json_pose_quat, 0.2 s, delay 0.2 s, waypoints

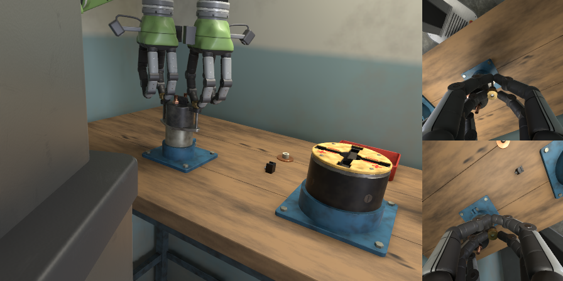R 447 -121 136, -1 0 -100, -86 -51 0, 0, tips 18 -8 143, 18 4 142, -18 16 146, -18 -16 146. L 471 -14 135, 0 0 -100, 86 51 0, 0, tips 18 8 143, 18 -5 142, -18 -16 146, -18 16 146. Camera -175 -173 274, 94 6 -34, 9 -99 7
{"right": {"position": [0.447, -0.121, 0.136], "rotation": [0.001, 0.869, -0.495, -0.002], "gripper": 0.000, "thumb": [0.018, -0.008, 0.143], "index": [0.018, 0.004, 0.142], "middle": [-0.018, 0.016, 0.146], "ring": [-0.018, -0.016, 0.146]}, "left": {"position": [0.471, -0.014, 0.135], "rotation": [0.001, -0.495, -0.869, 0.000], "gripper": 0.000, "thumb": [0.018, 0.008, 0.143], "index": [0.018, -0.005, 0.142], "middle": [-0.018, -0.016, 0.146], "ring": [-0.018, 0.016, 0.146]}}

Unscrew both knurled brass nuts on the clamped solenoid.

{"right": {"position": [0.442, -0.122, 0.137], "rotation": [0.001, 0.801, -0.599, -0.003], "gripper": 0.020, "thumb": [0.018, -0.020, 0.147], "index": [0.018, 0.019, 0.146], "middle": [-0.018, 0.019, 0.146], "ring": [-0.018, -0.019, 0.146]}, "left": {"position": [0.475, -0.012, 0.136], "rotation": [0.002, -0.598, -0.801, 0.000], "gripper": 0.019, "thumb": [0.018, 0.020, 0.146], "index": [0.018, -0.019, 0.146], "middle": [-0.018, -0.019, 0.147], "ring": [-0.018, 0.019, 0.147]}}
